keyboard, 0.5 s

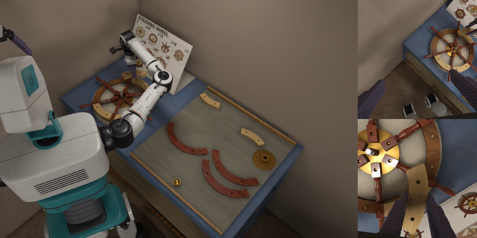R -239 1180 1205, -1 99 11, -13 -11 98, 36. L -627 781 883, 12 93 35, 97 -19 16, 128. Base. Camera 1311, 0 80 60, 100 0 0

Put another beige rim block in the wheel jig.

R> a90 f26 w23 q8 x36
